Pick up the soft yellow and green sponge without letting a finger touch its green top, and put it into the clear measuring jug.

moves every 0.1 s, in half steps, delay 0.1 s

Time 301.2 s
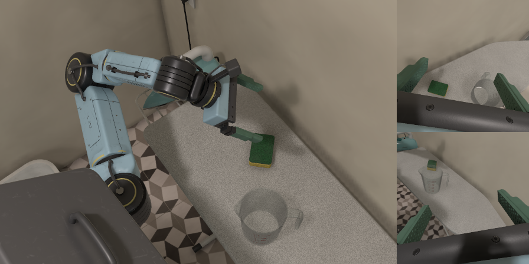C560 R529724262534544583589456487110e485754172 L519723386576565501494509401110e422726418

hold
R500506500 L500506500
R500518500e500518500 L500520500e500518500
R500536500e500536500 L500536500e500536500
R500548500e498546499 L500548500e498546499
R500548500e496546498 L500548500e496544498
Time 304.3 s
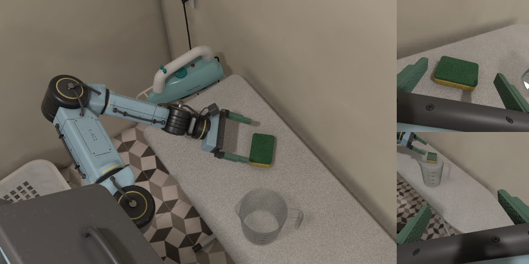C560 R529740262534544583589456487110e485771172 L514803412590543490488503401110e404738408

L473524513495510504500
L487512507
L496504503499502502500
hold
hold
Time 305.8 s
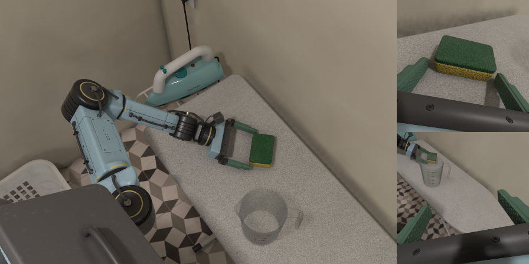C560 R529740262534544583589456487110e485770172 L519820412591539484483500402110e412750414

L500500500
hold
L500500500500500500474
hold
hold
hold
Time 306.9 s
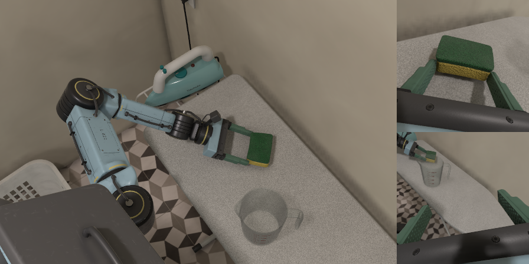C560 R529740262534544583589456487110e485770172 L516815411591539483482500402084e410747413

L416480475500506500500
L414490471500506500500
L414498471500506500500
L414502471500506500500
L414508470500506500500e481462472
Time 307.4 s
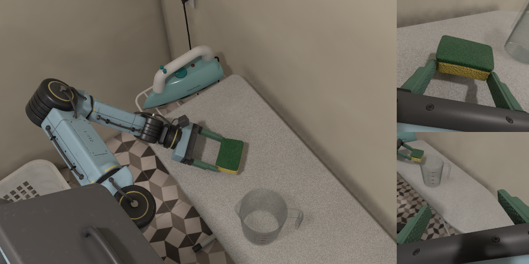C560 R529740262534544583589456487110e485770172 L493812404590539479477501403084e398734403

L419516470500506500500e501462489
L434524475500506500500e504482497
L453528482e498504499
L473528491500504500500e498516504
L488522496
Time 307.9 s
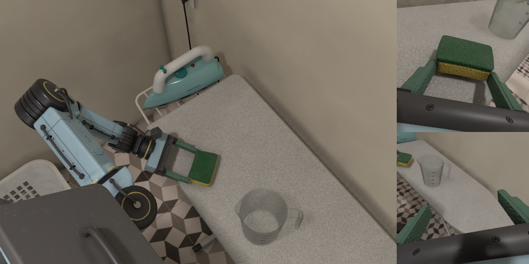C560 R529740262534544583589456487110e485770172 L475817398589539476474501404084e395728399

L498514499
hold
hold
hold
L500500500500500500526
hold
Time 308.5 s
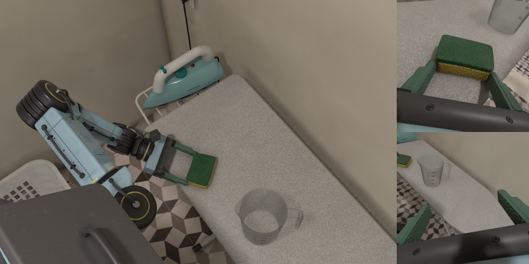C560 R529740262534544583589456487110e485770172 L474819398589539475473501404084e395731400

hold
hold
L495488502499500502500
L481466506498500504500e514448494
L478456507500502504500e530434499
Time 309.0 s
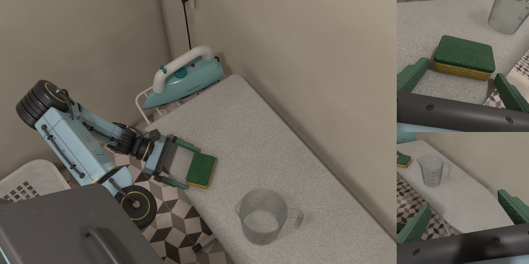C560 R529740262534544583589456487110e485770172 L474818398588539475473500404110e395730400

L488462505500508504500e530446502
L504468502503518504500e536460509
L513468500504528505500
L520470497504534506500
L524478492504536506500
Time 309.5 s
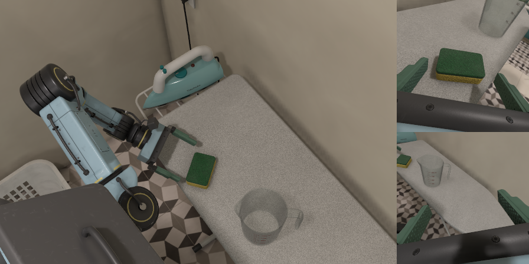C560 R528740262534544583589456487110e485770172 L472808399583544465461500408110e405715401

L524484492502536505500
L521490490503536504500
L519494489503536504495
L518496491504536502500
L516498495504534502494
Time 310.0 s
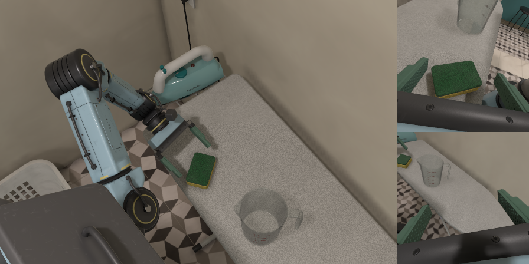C560 R529740262534544583589456487110e485770172 L478804397564549441432500427106e420710407

L513500497504534502500
L509500500502536501496
L509500505500536500500e547512518
L508502511500536500495
L507504513500536500500
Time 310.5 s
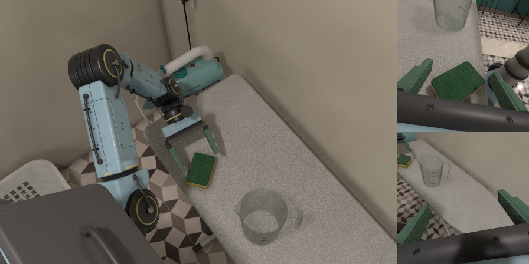C560 R529740262534544583589456487110e485770172 L481804396540551424412500453096e432712411

L507502517500536500495
L507504522497536501500
L509504527497536501500
L511506531497536501500
L509506534496536500500
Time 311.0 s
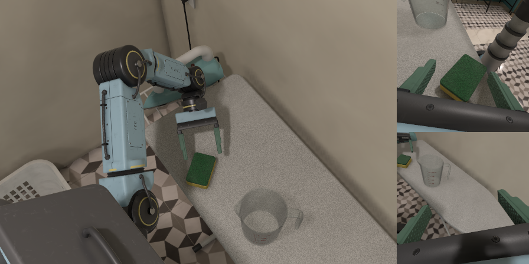C560 R529740262534544583589456487110e485770172 L483805402512550414401500486086e442719416

L509508536496536500500
L508508538496534500500
L509510536496530500500
L505508530496524500500
L502508521498518499500
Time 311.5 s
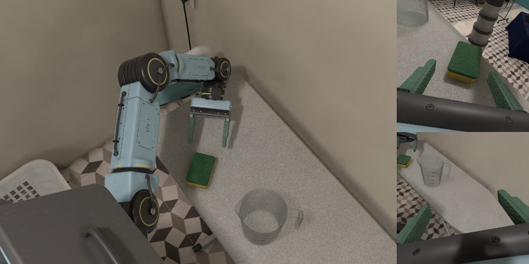C560 R529740262534544583589456487110e485770172 L486807412484546413402499518086e453733420

L502504514498512499500
hold
hold
hold
L496526487496500503500
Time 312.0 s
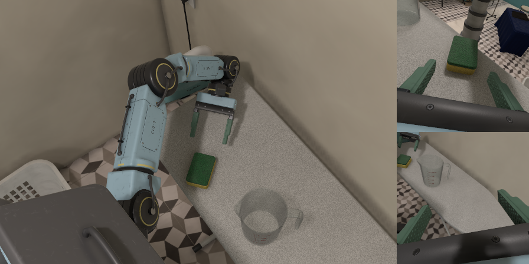C560 R529740262534544583589456487110e485770172 L486807415476545414404500527086e457738421

L492552471492502503500
L490554463492502503500
L491542466495502502500
L491528473
L495516484
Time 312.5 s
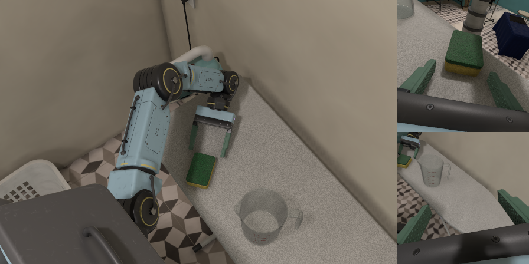C560 R529740262534544583589456487110e485770172 L484817408474540412404500528086e460743421

L499506493
hold
hold
hold
L500502500500500500467
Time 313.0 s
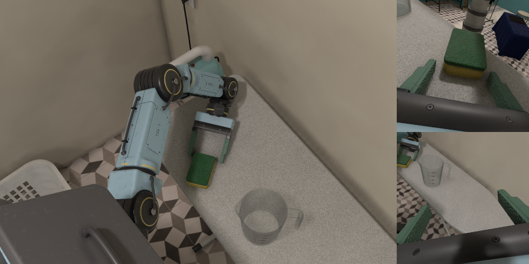C560 R529740262534544583589456487110e485770172 L484820406474540412404500529086e460743421

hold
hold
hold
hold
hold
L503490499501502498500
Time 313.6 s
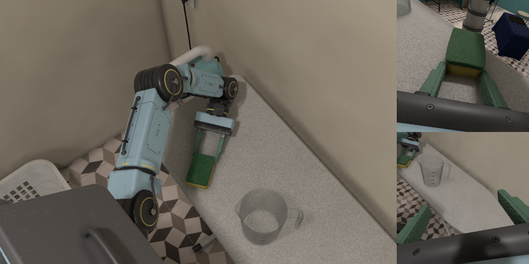C560 R529740262534544583589456487110e485770172 L484820406474539412404499529054e460743421

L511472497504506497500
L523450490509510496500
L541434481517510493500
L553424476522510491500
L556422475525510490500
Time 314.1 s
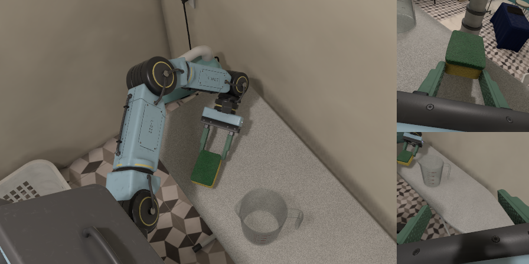C560 R529740262534544583589456487110e485770172 L490808403469549418406500535057e456736421

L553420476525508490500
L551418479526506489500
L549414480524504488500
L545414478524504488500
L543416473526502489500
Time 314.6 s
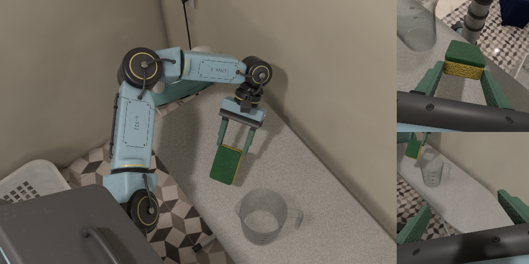C560 R529740262534544583589456487110e485770172 L504786397470570435409500542062e451726419

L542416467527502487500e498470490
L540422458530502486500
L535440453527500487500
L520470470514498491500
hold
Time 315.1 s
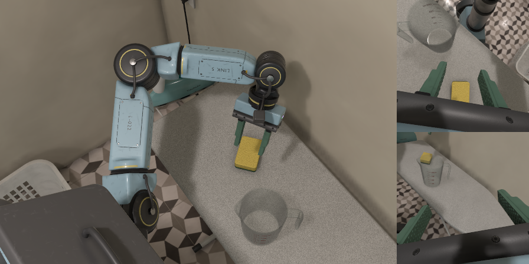C560 R529740262534544583589456487110e485770172 L514767387478587456410500543053e451719416

hold
L501518521503498499512
L503540542503494499531
L502562562503492499500
L502580571504490497519
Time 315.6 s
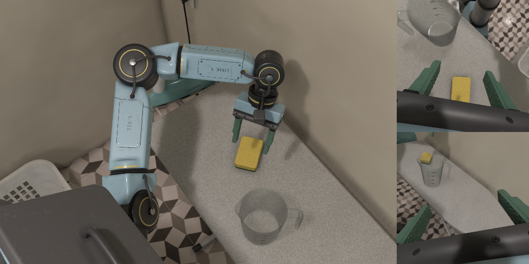C560 R529740262534544583589456487110e485770172 L515772392481588456408500540079e451719416

L504590567505488498500
L504592558505488498500
L504590545505490498500
L501582532505492498500
L500566518504494500500
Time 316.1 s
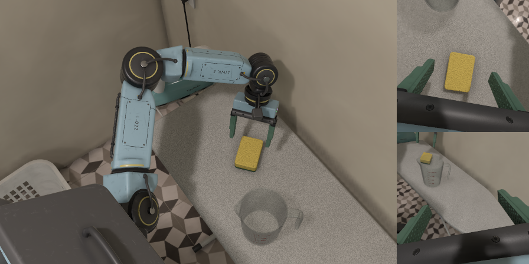C560 R529740262534544583589456487110e485770172 L516796408487590458405500531091e452725418

L500548509504494500500
L501526503
hold
hold
hold
L502524501
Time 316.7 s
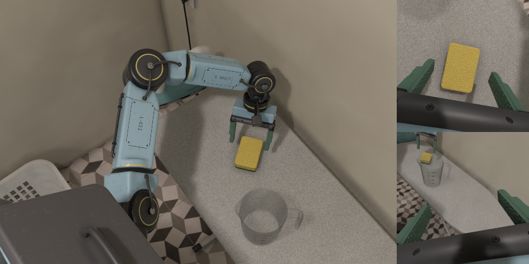C560 R529740262534544583589456487110e485770172 L516805409488591459404500528091e454728419

L502548501
L502552501
L502542501
L501528498
L501516498
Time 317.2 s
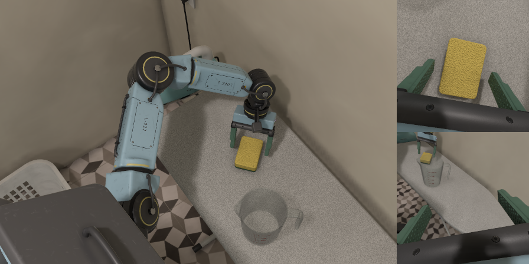C560 R529740262534544583589456487110e485770172 L516814410488591459404500528091e457732420

L500508500
hold
hold
L500500500499500497464
hold
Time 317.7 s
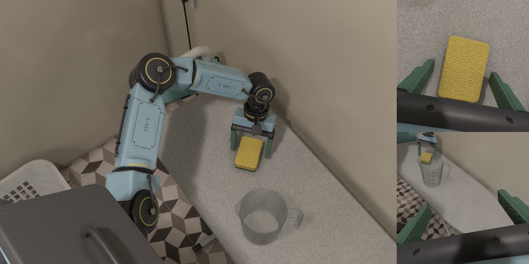C560 R529740262534544583589456487110e485770172 L516817409488591460404500528091e457733420

L500498500500500500500
hold
hold
hold
L498498499
L492484494500496500500
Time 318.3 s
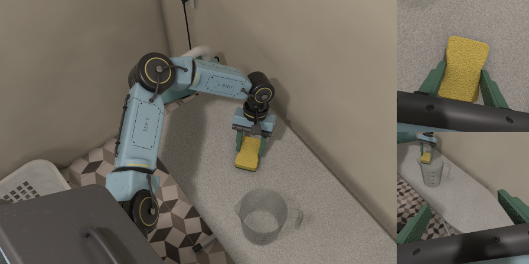C560 R529740262534544583589456487110e485770172 L516816409489591459404500528055e457733420

L481470484500490500497
L457470465500484500496
L438482450500482500500
L442500455500484500500
L470508476
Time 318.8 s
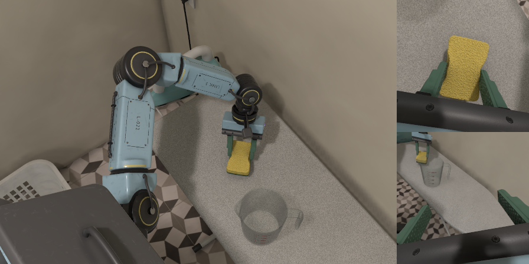C560 R529740262534544583589456487110e485770172 L508811403493591459402500518052e449722418

hold
L502502501499500502503
hold
L500498500500500500497
hold
